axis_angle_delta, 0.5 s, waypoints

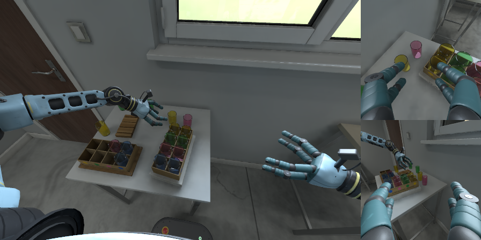R 371 -247 264, 57 79 -22, 81 -59 -2, 112, tips 19 -66 131, 19 66 131, -19 66 131, -19 -66 131. L 536 177 174, 34 -64 -69, -88 -47 0, 61, tips 19 39 131, 19 -39 131, -19 -39 131, -19 39 131. Base. Camera 130 13 627, 65 11 -75, 16 -99 0

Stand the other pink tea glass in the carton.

right position: 0.0 0.0 0.0; rotation: 0.44 -0.74 0.51 0.1
left position: 7.3 -10.5 1.0; rotation: -0.07 -0.07 -0.99 9.6; gripper: 6.1; thumb: 0.0 0.0 0.0; index: 0.0 0.0 0.0; middle: 0.0 0.0 0.0; ring: 0.0 0.0 0.0
base: 0.0 0.0 0.0
